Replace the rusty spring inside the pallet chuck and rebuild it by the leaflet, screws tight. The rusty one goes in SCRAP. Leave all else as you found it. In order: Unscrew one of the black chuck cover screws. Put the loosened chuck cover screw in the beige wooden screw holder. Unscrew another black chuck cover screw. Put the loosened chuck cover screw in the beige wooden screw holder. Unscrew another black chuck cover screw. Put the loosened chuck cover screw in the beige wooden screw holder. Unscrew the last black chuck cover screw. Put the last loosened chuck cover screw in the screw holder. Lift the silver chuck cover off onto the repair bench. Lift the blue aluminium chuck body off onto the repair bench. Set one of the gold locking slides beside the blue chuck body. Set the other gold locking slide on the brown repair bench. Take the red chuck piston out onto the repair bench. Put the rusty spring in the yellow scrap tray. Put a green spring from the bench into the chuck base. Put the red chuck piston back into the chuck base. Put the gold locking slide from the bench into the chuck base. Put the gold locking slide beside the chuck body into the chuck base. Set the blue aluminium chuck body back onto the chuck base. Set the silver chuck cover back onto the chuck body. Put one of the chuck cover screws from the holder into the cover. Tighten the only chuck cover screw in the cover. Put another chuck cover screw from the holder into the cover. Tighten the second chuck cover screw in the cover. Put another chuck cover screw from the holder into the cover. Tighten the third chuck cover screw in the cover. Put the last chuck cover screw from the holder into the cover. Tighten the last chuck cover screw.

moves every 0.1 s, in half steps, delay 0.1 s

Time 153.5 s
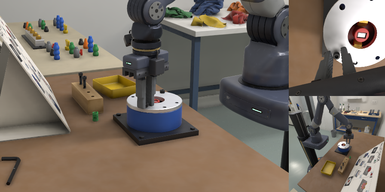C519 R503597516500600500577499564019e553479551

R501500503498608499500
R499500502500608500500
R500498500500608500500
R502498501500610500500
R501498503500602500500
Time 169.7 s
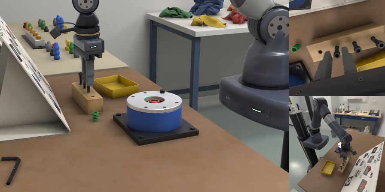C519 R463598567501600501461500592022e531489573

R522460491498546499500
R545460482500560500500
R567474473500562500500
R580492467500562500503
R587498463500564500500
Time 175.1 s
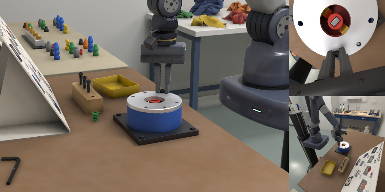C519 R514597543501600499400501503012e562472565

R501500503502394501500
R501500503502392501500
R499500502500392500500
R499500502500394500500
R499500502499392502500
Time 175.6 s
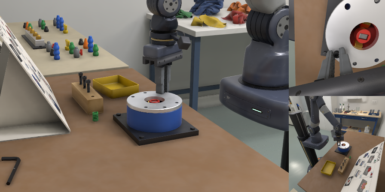C519 R514597543501600500445500416012e562472565

R499500502499392502500
R499500502499406502510
R499502502500484500507
R499502502500568500500
R499502502500602500500
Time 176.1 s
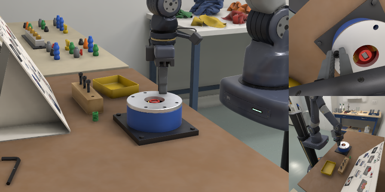C519 R514597543501600500505500400012e562472565

R499502502500610500500
R499500502500612500500
R499500502500612500500
R502500501500610500500
R502500501500608500500
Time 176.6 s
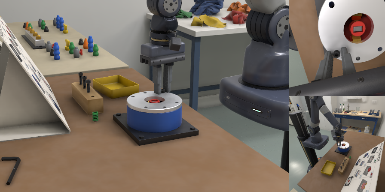C519 R514597543500600500412500452019e562472565

R502500501500610500500
R500500500500608500500
R500500500498608499500
R500500500498608499500
R500500500500608500500
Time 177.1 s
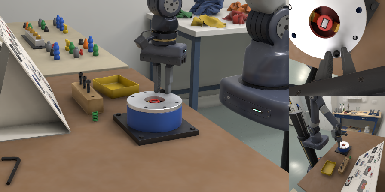C519 R515597543500600500415500552019e562472565

R500500500500610500500
R500500500498610499500
R499500502498610499500
R499500502500610500500
R502500501500610500500
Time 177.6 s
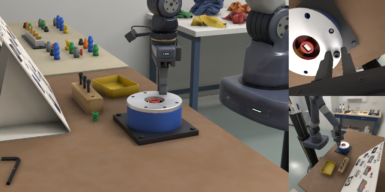C519 R514597543500600500502500600019e562472565

R502500501498608499500
R502500501498608499500
R500500500500608500500
R500500500500610500500
R500500500498612499500
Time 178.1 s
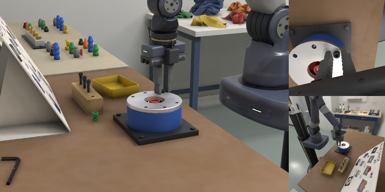C519 R514597543500600500587500549019e562472565

R499500502498610499500
R499500502500608500500
R502500501500608500500
R502500501500608500500
R500500500500602500500
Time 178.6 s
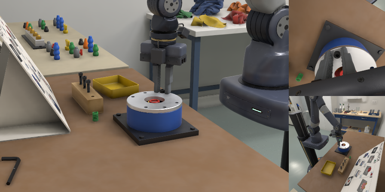C519 R515597543500600500586500449019e562472565

R500500500500562500500
R500500500500522500500
R500500500500504500481
hold
hold
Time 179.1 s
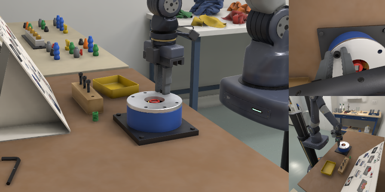C519 R514597543501600500560500420014e562472565

hold
hold
hold
R499500502500452500500
R499500502500406500500
R499500502500394500500
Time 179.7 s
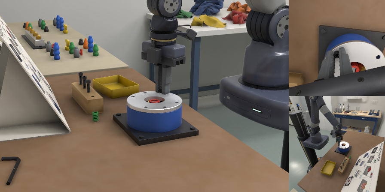C519 R514597543501600500578500438012e562472565

R499500502500392500500
R499500502500392500500
R499500502500392500500
R499500502500390500500
R501500503500390500500
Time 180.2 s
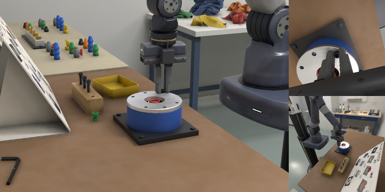C519 R514597543501600500593499536012e562472565

R501500503499392502500
R501500503499390502500
R501500503500390500500
R501500503500392500500
R501500503502390501500
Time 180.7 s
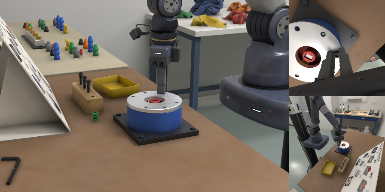C519 R514597543501600500517500599012e562472565

R501500503502390501500
R501500503500392500500
R501500503500392500500
R501500503502392501500
R501500503502390501500
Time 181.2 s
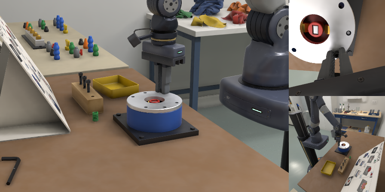C519 R514597543501600500430501572012e562472565

R501500503500392500500
R501500503500392500500
R501500503499390502500
R501500503501392503500
R501502503501392503500
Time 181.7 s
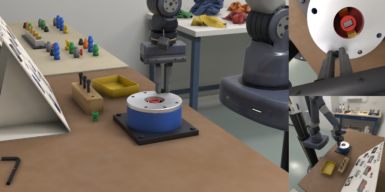C519 R514597543501600499406501466012e562472565

R499502502500390500500
R499502502500392500500
R499502502502390501500
R499502502501392503500
R499502502499404502510
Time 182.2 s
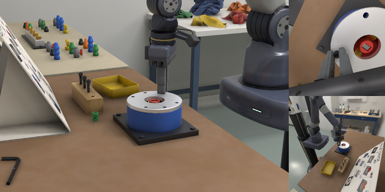C519 R514597543501600500482500402012e562472565

R499502502500482500507
R499502502500566500500
R500500500500604500500
R502500501500610500500
R502500501500608500500
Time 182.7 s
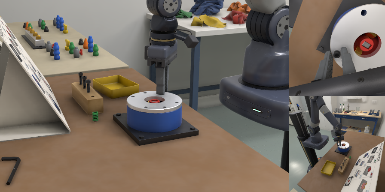C519 R514597543501600500466500406019e562472565

R500500500498610499500
R500500500498610499500
R501500503500610500500
R500500500500608500500
R500500500500610500500
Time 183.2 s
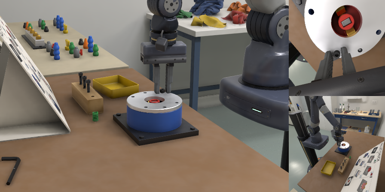C519 R514597543500600500400500492019e562472565

R500500500500608500500
R500500500498610499500
R500500500498610499500
R499500502500608500500
R502500501500610500500
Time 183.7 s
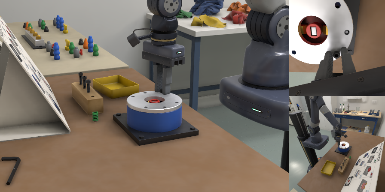C519 R514597543501600500443500582019e562472565

R502500501498608499500
R500500500498608499500
R499500502500610500500
R500500500500610500500
R502500501498610499500
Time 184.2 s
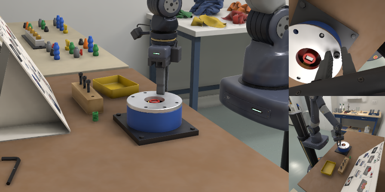C519 R514597543500600500542499591019e562472565

R502500501498608499500
R500500500500608500500
R500500500500608500500
R499500502498608499500
R499500502498610499500
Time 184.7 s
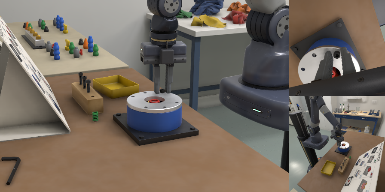C519 R514597543500600500600499509019e562472565

R500500500500610500500
R502500501500610500500
R502500501500602500481
R499500502500562500500
R500500500500522500500
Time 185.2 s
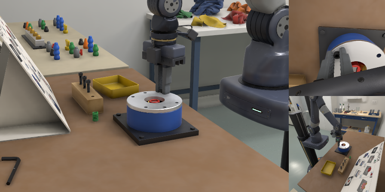C519 R515597543501600500563500423013e562472565

hold
hold
hold
R499500502500454500500
R499500502500408500500
R500500500500392500500
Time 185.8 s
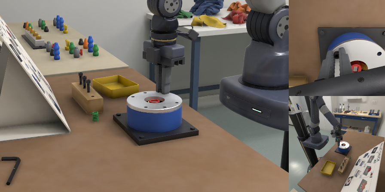C519 R515597543501600500571500430012e562472565

R500500500500390500500
R500500500500392500500
R500500500499392502500
R500500500499390502500
R500500500500390500500
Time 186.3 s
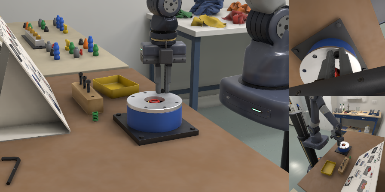C519 R514597543501600500597499525012e562472565

R502500501500392500500
R502500501500392500500
R502500501500390500500
R502500501500390500500
R502500501500390500500
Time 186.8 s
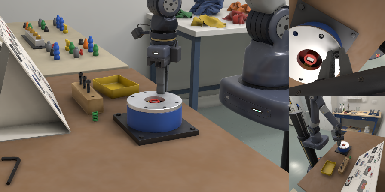C519 R514597543501600500527500596012e562472565

R501500503500392500500
R501500503499390502500
R501500503499390502500
R501500503502392501500
R501500503502390501500
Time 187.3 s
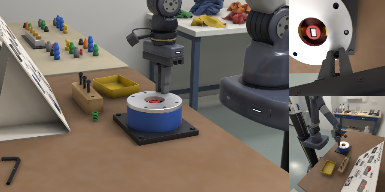C519 R514597543501600499430501572012e562472565

R501500503502392501500
R501502503501390503500
R501502503499390502500
R501502504500390500500
R501502504502390501500
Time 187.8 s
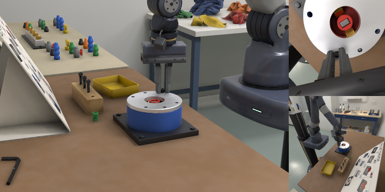C519 R514597543501600500403500476012e562472565

R499502504502392501500
R499502504500390500500
R499502502499390502500
R499502502501392503500
R499502502499404502510
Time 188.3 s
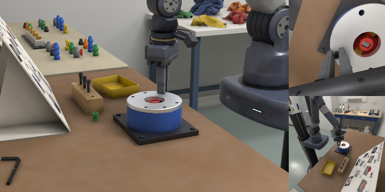C519 R515597543501600500472500404012e562472565

R499502502500484500508
R499500502500566500500
R499500502500602500500
R499500502500610500500
R500500500500608500500
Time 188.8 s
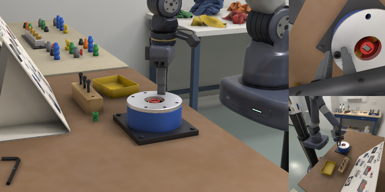C519 R514597543501600500466500406020e562472565

R500500500500608500500
R500500500500610500500
R502500501498610499500
R502500501498610499500
R500500500500610500500
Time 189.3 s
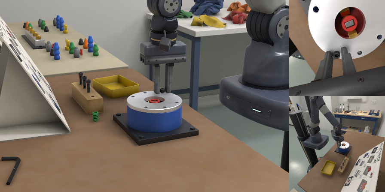C519 R514597543501600500402501481020e562472565

R500500500500608500500
R500500500498608499500
R500500500498610499500
R500500500500610500500
R499500502501608498500
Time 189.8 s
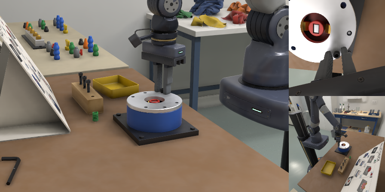C519 R514597543500600500435500576020e562472565

R499500502498610499500
R500500500500610500500
R502500501500610500500
R502500501498610499500
R501500503498608499500
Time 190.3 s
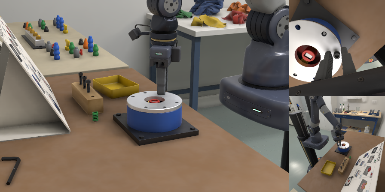C519 R514597543500600500533500594020e562472565

R499500502500610500500
R500500500500608500500
R500500500498610499500
R502500501498610499500
R502500501500610500500
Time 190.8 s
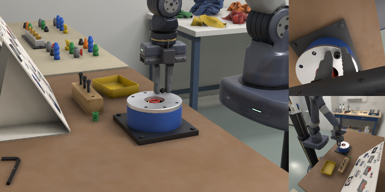C519 R514597543501600500598500520020e562472565

R500500500500608500500
R500500500500608500500
R500500500500602500500
R500500500500564500480
hold
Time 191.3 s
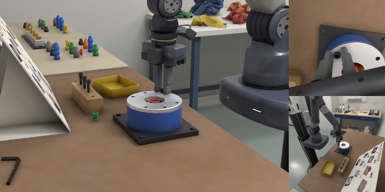C519 R514597543500600500568500427020e562472565

hold
hold
hold
hold
R499500502500454500500
R499500502500408500500
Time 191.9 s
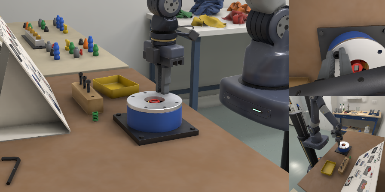C519 R514597543501600500561500420012e562472565

R499500502500392500500
R499500502500392500500
R499500502500390500500
R499500502500390500500
R501500503500390500500
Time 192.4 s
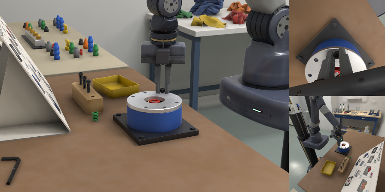C519 R514597543501600500600499505012e562472565

R501500503499392502500
R501500503500390500500
R501500503500392500500
R501500503500392500500
R501500503502390501500
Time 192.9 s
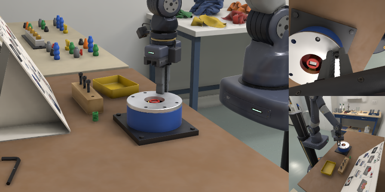C519 R514597543501600500546500589012e562472565

R501500503502390501500
R501500503500390500500
R501500503500392500500
R501500503502390501500
R501500503502392501500
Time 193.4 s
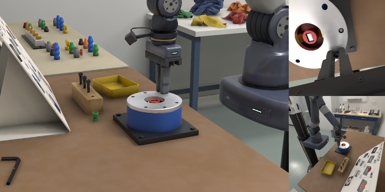C519 R514597543501600500446501584012e562472565

R501500503500390500500
R501500503500392500500
R501500503499390502500
R501500503499390502500
R501500503502392501500
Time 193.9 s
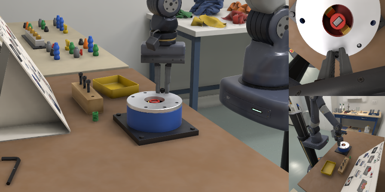C519 R514597543501600499400501496012e562472565

R501502503502392501500
R499502502502390501500
R499502502500390500500
R499502502499390502500
R499502502499390502500
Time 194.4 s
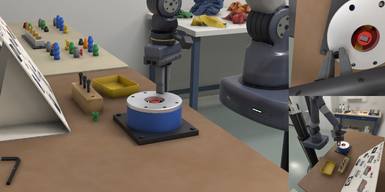C519 R514597543501600500453501412012e562472565

R499502502500404500510
R499502502500486500507
R499500502499566502500
R502500501500602500500
R502500501500608500500
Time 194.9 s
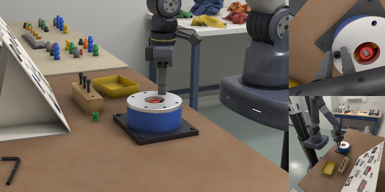C519 R514597543501600500486500401019e562472565

R500500500500610500500
R500500500500608500500
R500500500498608499500
R500500500498610499500
R500500500500608500500
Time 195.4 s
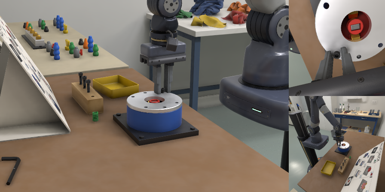C519 R514597543501600500408500462019e562472565

R500500500500610500500
R502500501498610499500
R502500501498608499500
R499500502501608498500
R499500502501608498500
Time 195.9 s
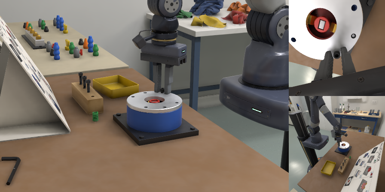C519 R515597543500600500421500561019e562472565

R500500500500612500500
R502500501500608500500
R502500501498608499500
R499500502498610499500
R499500502500610500500
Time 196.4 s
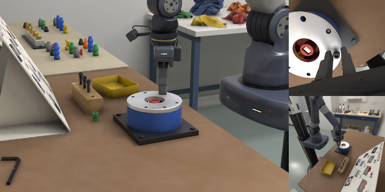C519 R515597543501600500512500599019e562472565

R500500500500610500500
R500500500500606500500
R502500501500610500500
R500500500500608500500
R500500500498610499500
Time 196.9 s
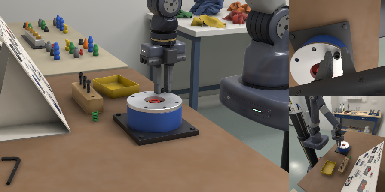C519 R514597543501600500592499539019e562472565

R500500500498610499500
R501500503500608500500
R501500503500610500500
R500500500500602500481
R500500500500564500500
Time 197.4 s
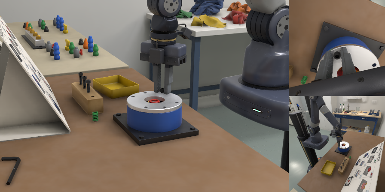C519 R514597543500600500580500440019e562472565

hold
hold
hold
hold
R501500503500454500500
R501500503500408500500
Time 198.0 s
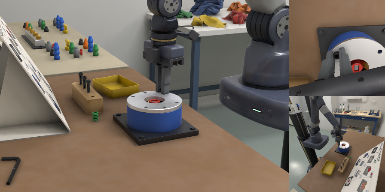C519 R514597543500600500560500420012e562472565

R501500503500392500500
R501500503500390500500
R501500503500390500500
R499500502500390500500
R499500502499390502500
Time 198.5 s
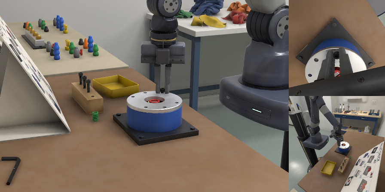C519 R514597543501600500600499504012e562472565

R499500502499392502500
R501500503502390501500
R501500503502390501500
R501500503500392500500
R501500503500394500500
